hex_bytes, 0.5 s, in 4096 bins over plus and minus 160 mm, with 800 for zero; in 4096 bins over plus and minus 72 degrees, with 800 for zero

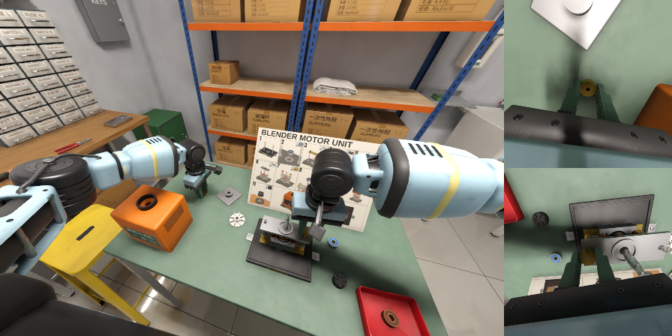R 150 417 237, 0 100 -1, -99 0 17, 24. L -205 529 471, 0 100 -1, -34 -1 -94, 26. Base. Head 12 40. Camera 1346, 0 64 77, 100 0 0

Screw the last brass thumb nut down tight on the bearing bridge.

8008018008067FEDFBDF5800800800800800800FFF800800800800800
